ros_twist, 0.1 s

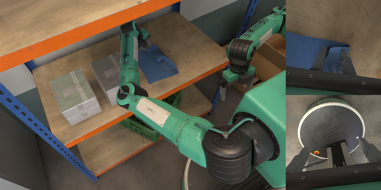R 283 -69 688, -25 -1 -97, -20 -98 7, 110. L 806 69 630, 17 -49 -85, 2 -86 50, 30. Camera 5 480 1412, 54 -23 -81, -49 -87 -7

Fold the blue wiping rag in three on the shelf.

right_twist: {linear: {x: 0.000, y: 0.000, z: 0.000}, angular: {x: 0.00, y: 0.00, z: 0.00}}
right_gripper: {position: 0.110}
left_twist: {linear: {x: 0.012, y: 0.070, z: 0.119}, angular: {x: 0.00, y: 0.00, z: 0.00}}
left_gripper: {position: 0.030}
